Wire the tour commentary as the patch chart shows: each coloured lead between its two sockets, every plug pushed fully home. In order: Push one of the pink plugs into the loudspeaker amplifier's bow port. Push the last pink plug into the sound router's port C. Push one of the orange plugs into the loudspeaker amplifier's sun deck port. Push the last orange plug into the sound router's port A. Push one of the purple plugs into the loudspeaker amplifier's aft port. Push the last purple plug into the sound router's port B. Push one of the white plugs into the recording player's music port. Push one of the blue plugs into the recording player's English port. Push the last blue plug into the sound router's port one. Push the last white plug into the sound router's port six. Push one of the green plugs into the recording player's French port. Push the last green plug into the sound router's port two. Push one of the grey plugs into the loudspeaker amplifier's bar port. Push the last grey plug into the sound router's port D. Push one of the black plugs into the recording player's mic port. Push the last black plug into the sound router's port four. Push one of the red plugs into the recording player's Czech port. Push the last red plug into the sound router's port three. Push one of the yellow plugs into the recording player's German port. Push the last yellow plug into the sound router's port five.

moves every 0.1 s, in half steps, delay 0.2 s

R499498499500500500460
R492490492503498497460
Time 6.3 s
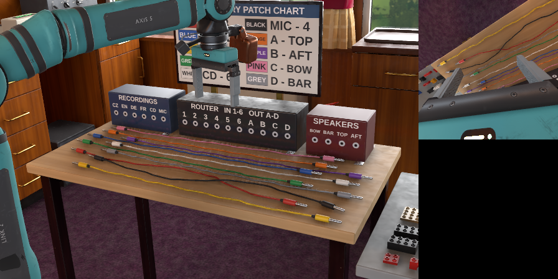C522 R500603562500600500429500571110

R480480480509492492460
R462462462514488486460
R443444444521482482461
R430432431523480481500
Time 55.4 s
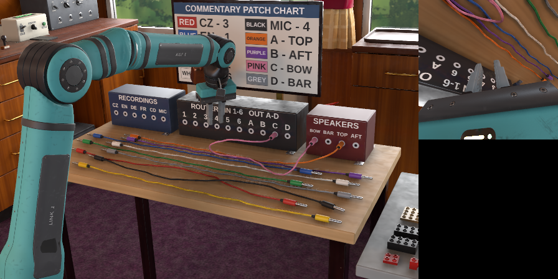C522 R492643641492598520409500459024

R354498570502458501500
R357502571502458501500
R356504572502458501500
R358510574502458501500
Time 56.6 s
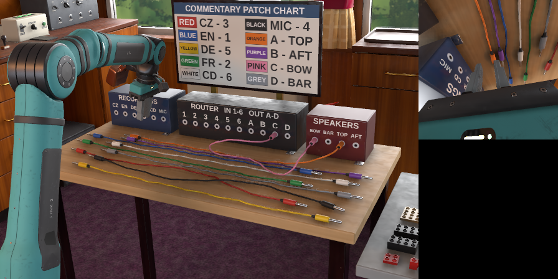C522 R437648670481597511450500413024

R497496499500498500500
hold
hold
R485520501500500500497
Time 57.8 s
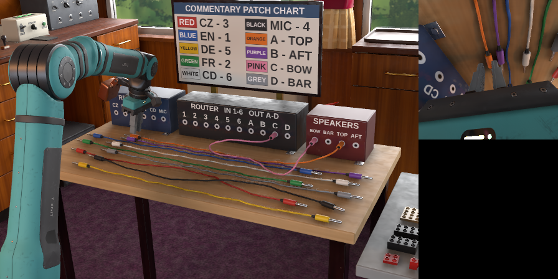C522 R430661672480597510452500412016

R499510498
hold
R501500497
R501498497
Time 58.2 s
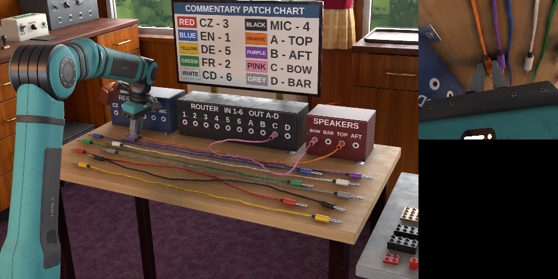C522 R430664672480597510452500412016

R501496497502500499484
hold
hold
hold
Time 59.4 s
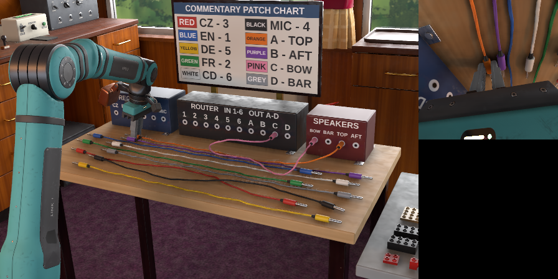C522 R430665672480597511452500412013

hold
R509480491
R518460483500502500500
R533430473500510500500
R547408465500522500500
R561396457500534500500
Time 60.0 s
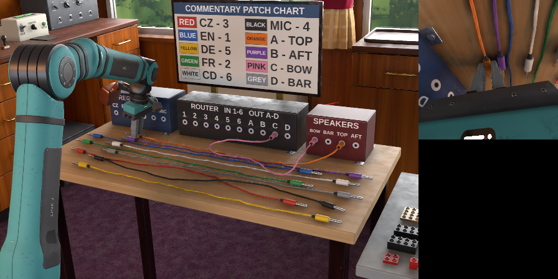C522 R432662671480597511452500413013

R571396451500544500500
R582410446500548500500
R592422439500552500500
R603442435500552500500
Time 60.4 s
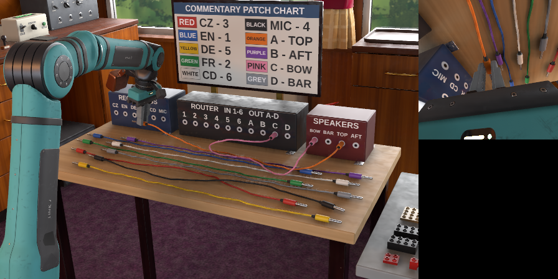C522 R439650666482597514440500420013

R608458430500552500500
R613478429498552499500
R616492428500552497500
R616500426499552497500
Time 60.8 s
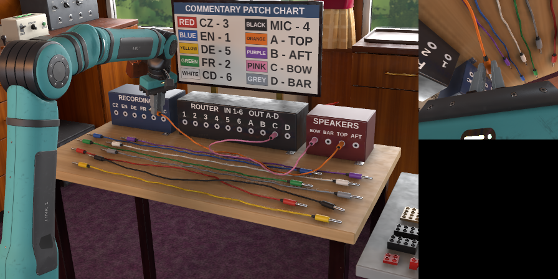C522 R453640657486597518421500439013

R618504427501552498500
R617506428500552500500
R618506426501552498500
R618506427499552497500
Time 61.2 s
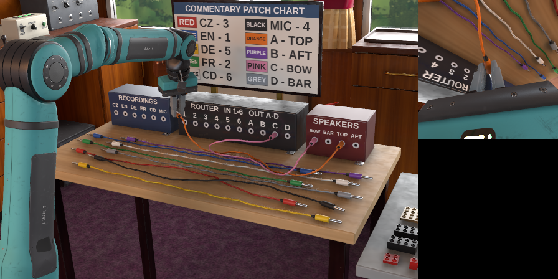C522 R471639646491597521407500463013

R617508426499552498500
R620512432498552498500
R621520440500552498500
R622534456500552500500
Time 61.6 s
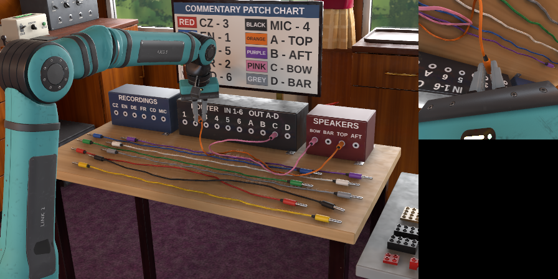C522 R491641634498597522400500493013

R617546476500552498500
R602554498500554498500
R580556517500552498500
R555548524500546498500
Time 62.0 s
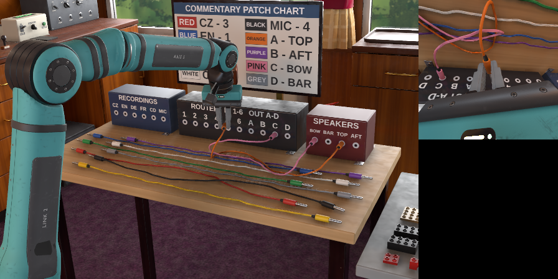C522 R507645628503597522401499517013

R535536522499538498500
R518522514499526498500
hold
hold
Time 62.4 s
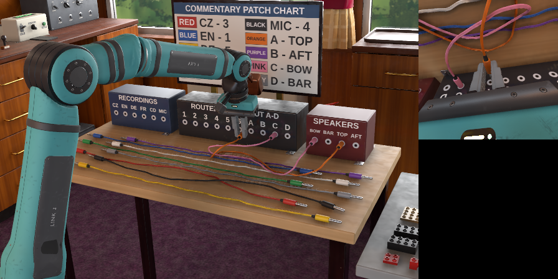C522 R518653631509598520410500543013

hold
R500498500
hold
hold
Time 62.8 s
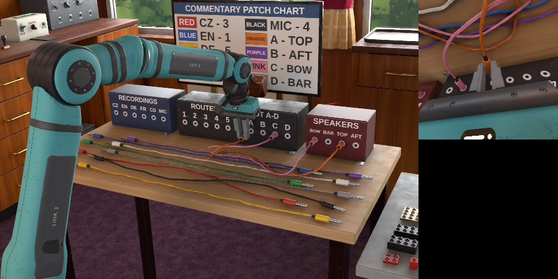C522 R519654632511597519412500547013

hold
R501498506
R502498512
R505498518
R507498517
R508496516
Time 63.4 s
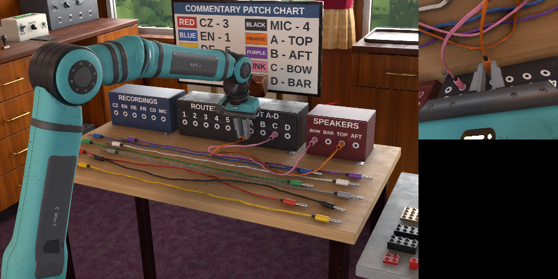C522 R519654633511598519412500547013

R508496514
R509498518
R509498520
R510498519
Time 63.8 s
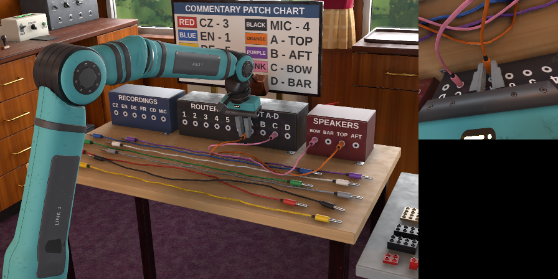C522 R521654635511598519412500547013

R510498522
R511498524
R510498522
R511498524
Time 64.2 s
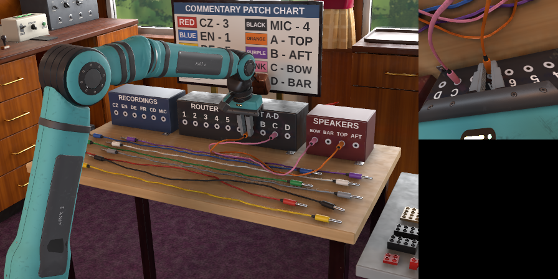C522 R522654638511598519412501547013

R512500523
hold
hold
hold
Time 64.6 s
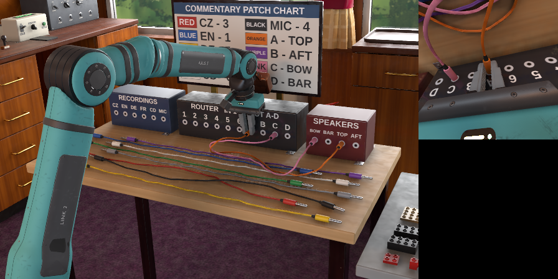C522 R523654641510598518412500547013

R501498506
R499498503504500498511
hold
R498500501
hold
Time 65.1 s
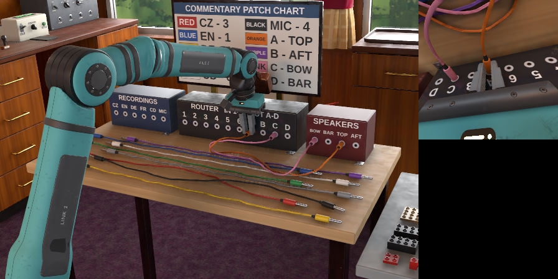C522 R524654641510598518412500547016

R496492493
R492484486
R488474473
R487456450502510499500
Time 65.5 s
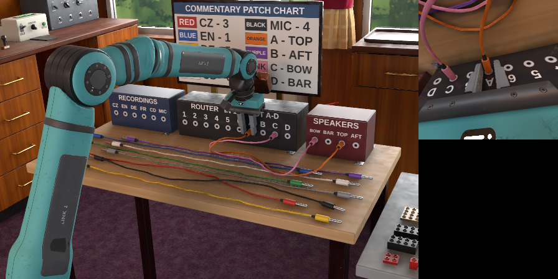C522 R523654641511598519412500547024

R492446430502522499500
R512444416500536500500
R534452411501544502500
R560468416501550502500
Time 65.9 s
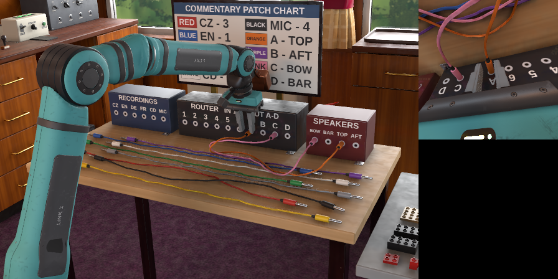C522 R522648634512597519415500552024

R578482420500552500500
R589490425500552500500
R595494428499552499500
R597496431499552499500
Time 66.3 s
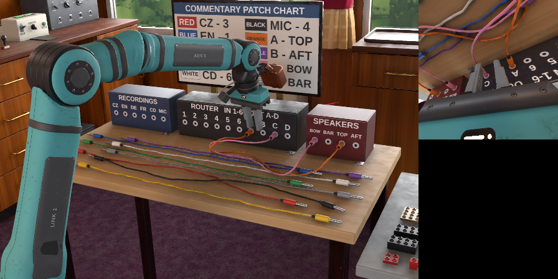C522 R529644623515597517428499569024

R597498431498552499500
R598498431498552499500
R596498431498552499500
R597496430498552499500
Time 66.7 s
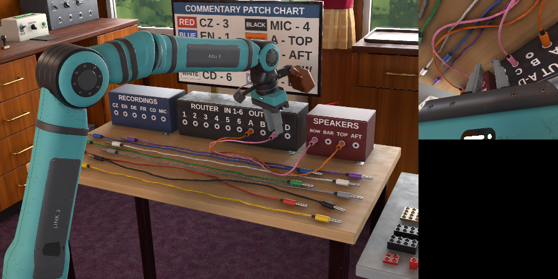C522 R543643613519597512450499586024

R595498431500552500500
R595498430501552498500
R594498431501552498500
R594500432498552498500
